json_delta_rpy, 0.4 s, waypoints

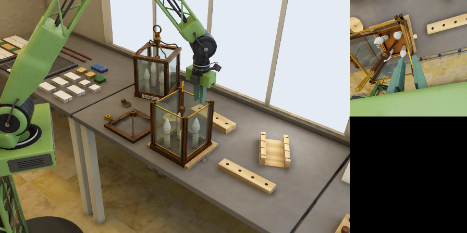R 751 -112 272, 0 0 -100, 52 -85 0, 18. Base. Camera 255 -1290 1029, 27 79 -54, 95 -31 2

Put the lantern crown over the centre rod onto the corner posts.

{"arm": {"position": {"x": 0.7, "y": 0.1, "z": 0.1}, "rotation": {"roll": -0.1, "pitch": -0.1, "yaw": 0.0}}, "base": {"forward": 13.8, "left": -22.9, "turn_left": 3.2}}
